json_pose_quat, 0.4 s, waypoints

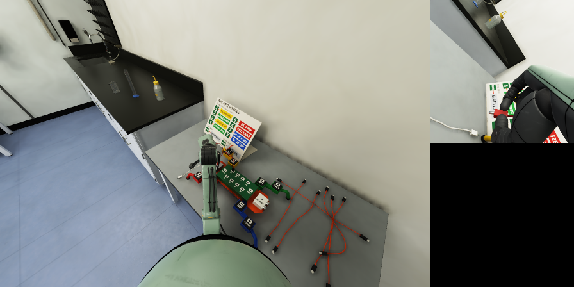R 694 36 163, 42 -22 -88, 88 35 33, 0, tips 23 42 128, 25 69 130, 8 54 76, -13 52 67. Base. Head 0 44. Camera 112 0 772, 72 0 -69, 0 -100 0
{"arm": {"position": [0.694, 0.036, 0.163], "rotation": [0.244, 0.568, 0.785, 0.034], "gripper": 0.000, "thumb": [0.023, 0.042, 0.128], "index": [0.025, 0.069, 0.130], "middle": [0.008, 0.054, 0.076], "ring": [-0.013, 0.052, 0.067]}, "base": [0.000, 0.000, 0.000], "head": [0.000, 0.767]}

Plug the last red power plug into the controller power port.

{"arm": {"position": [0.646, -0.020, 0.168], "rotation": [0.400, 0.422, 0.808, -0.092], "thumb": [0.024, 0.049, 0.125], "index": [0.026, 0.061, 0.126]}}
